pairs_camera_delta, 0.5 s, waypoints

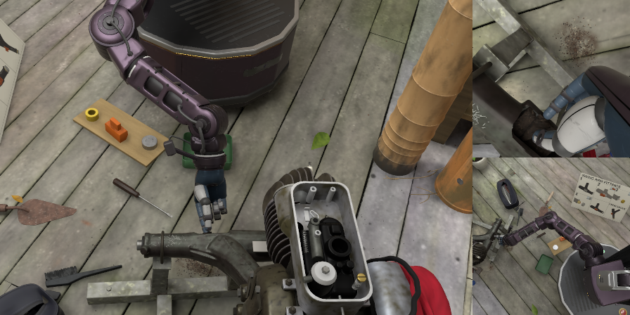R -56 134 969, 13 89 -43, -14 45 88, 7, tips 12 25 104, 13 53 105, 5 37 62, -8 33 56, -18 33 50. Base. Camera 1041, 11 -64 -76

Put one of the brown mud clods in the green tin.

position x=+1 y=-4 z=-10 grip=+1 thumb thumb_x=+0 thumb_y=-1 thumb_z=+0 index index_x=+0 index_y=+0 index_z=+0 middle middle_x=+0 middle_y=+0 middle_z=+0 ring ring_x=+0 ring_y=+0 ring_z=+0 little little_x=+0 little_y=+0 little_z=+1 | base forward=+0 left=+0 turn_left=+0.0
